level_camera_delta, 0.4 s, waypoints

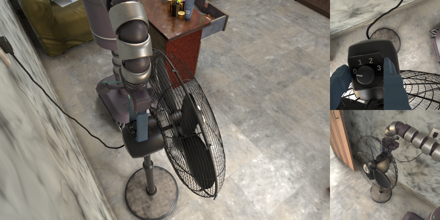R -101 660 424, -12 99 -6, -38 1 93, 72. Camera 1540, 1 81 58, 100 -1 0

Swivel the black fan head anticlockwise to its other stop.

R496501493500477500488
